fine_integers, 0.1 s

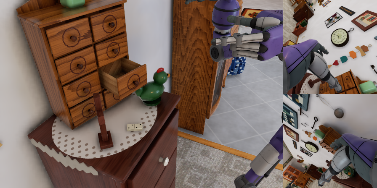R 262 -364 343, 55 83 -1, 83 -55 3, 96, tips 15 -12 123, 21 106 124, 4 106 125, -13 107 122. L 462 46 381, 66 -75 0, -75 -66 8, 72, tips 15 12 123, 16 -105 124, 6 -44 79, -10 -40 70. Camera 769 439 564, -23 -78 -58, -95 32 -5
26206,-36399,34292,-16252,-9040,-16402,9600,1492,-1200,12307,2112,10562,12425,393,10631,12533,-1256,10666,12164,46236,4612,38052,17246,-6945,16672,7155,1512,1220,12301,1572,-10485,12406,596,-4386,7887,-972,-3969,7006

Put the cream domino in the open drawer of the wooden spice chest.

26208,-36400,34291,-16254,-9037,-16401,9600,1492,-1201,12307,2112,10562,12425,393,10631,12533,-1256,10666,12164,46237,4603,38049,17246,-6950,16668,7179,1503,1197,12309,1472,-10385,12406,596,-4386,7387,-972,-4069,6606
